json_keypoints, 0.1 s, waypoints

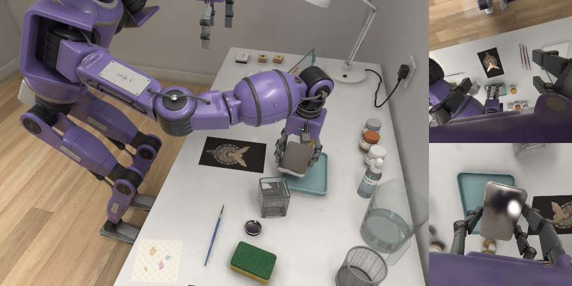R 767 -151 63, -1 0 -100, -98 18 1, 81. L 486 -43 350, 0 0 -100, 0 100 0, 128. Camera 713 -870 746, -19 71 -68, 97 26 -1
{"right": {"points": [768.2, -151.8, 182.9, 816.2, -160.1, 62.2, 717.2, -142.4, 63.6]}, "left": {"points": [486.3, -43.0, 470.2, 486.4, 31.0, 350.2, 486.4, -116.9, 350.1]}}

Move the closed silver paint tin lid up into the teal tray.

{"right": {"points": [798.0, -147.6, 179.2, 837.5, -148.4, 59.1, 757.9, -147.4, 59.3]}, "left": {"points": [486.4, -42.7, 470.1, 486.4, 31.2, 350.1, 486.4, -116.8, 350.2]}}
